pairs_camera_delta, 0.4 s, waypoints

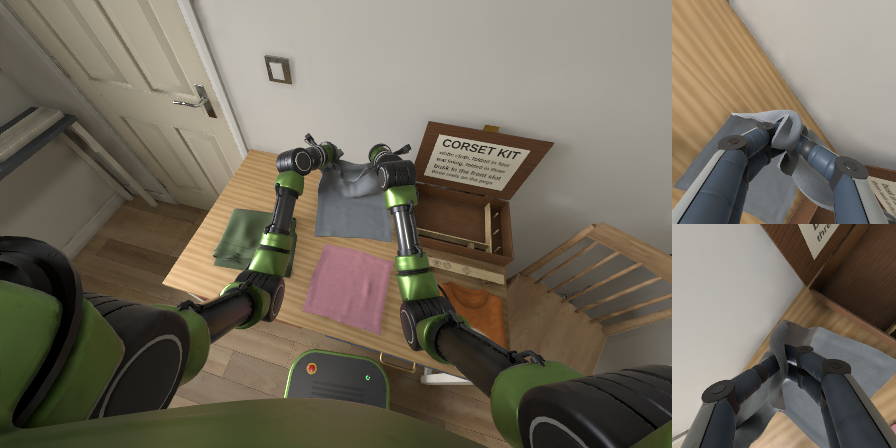R 152 -190 859, 16 -4 99, 47 88 -4, 0, tips 0 -11 145, 12 4 147, -12 4 147. L -17 -210 894, 16 -5 99, 81 -56 -15, 0, tips 0 12 144, 12 -1 145, -12 -3 147. Base. Head 8 58. Camera 1669, 0 -53 -85

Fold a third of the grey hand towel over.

R: position x=+2 y=-1 z=+3 rotation rx=-0.2 ry=+0.1 rz=+0.0 thumb thumb_x=+0 thumb_y=+25 thumb_z=-14 index index_x=+0 index_y=-20 index_z=-11 middle middle_x=+0 middle_y=-20 middle_z=-11 | L: position x=+1 y=-1 z=+2 rotation rx=-0.2 ry=-0.2 rz=-0.1 thumb thumb_x=+0 thumb_y=-23 thumb_z=-12 index index_x=+0 index_y=+15 index_z=-8 middle middle_x=+0 middle_y=+22 middle_z=-12 | base forward=+0 left=+0 turn_left=+0.0 | head pan=-0.1 tilt=+0.0
